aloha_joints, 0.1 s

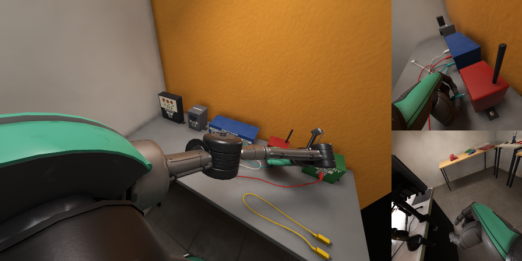R joints 37 22 -10 95 -20 -97 123, 611 -402 240, 77 -13 -63, -28 -95 -15, 10, tips 15 29 124, 15 65 125, 7 44 74, -10 40 66, -21 39 60. L joints 66 -2 -76 41 25 -100 151, 600 103 32, 34 7 -94, 20 -98 0, 1, tips 19 -34 106, 20 -56 108, 7 -45 62, -10 -43 55, -22 -42 51. Torso joints 325. Base. Head 43 38. Camera 85 59 552, 55 54 -64, 69 -73 -3
[1.158, -0.040, -1.328, 0.714, 0.445, -1.754, 2.635, 0.01, 0.019, -0.034, 0.106, 0.020, -0.056, 0.108, 0.007, -0.045, 0.062, -0.010, -0.043, 0.055, -0.022, -0.042, 0.051, 0.654, 0.392, -0.181, 1.662, -0.353, -1.690, 2.142, 0.10, 0.015, 0.029, 0.124, 0.015, 0.065, 0.125, 0.007, 0.044, 0.074, -0.010, 0.040, 0.066, -0.021, 0.039, 0.060, 0.325, 0.000, 0.000, 0.000, 0.756, 0.655]

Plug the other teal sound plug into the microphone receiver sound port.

[1.189, -0.051, -1.388, 0.677, 0.510, -1.728, 2.643, 0.00, 0.020, -0.041, 0.103, 0.021, -0.049, 0.104, 0.007, -0.045, 0.063, -0.010, -0.043, 0.055, -0.022, -0.042, 0.051, 0.655, 0.392, -0.181, 1.661, -0.353, -1.690, 2.141, 0.11, 0.016, 0.029, 0.124, 0.015, 0.064, 0.125, 0.007, 0.044, 0.074, -0.010, 0.040, 0.066, -0.021, 0.039, 0.060, 0.325, 0.000, 0.000, 0.000, 0.755, 0.655]
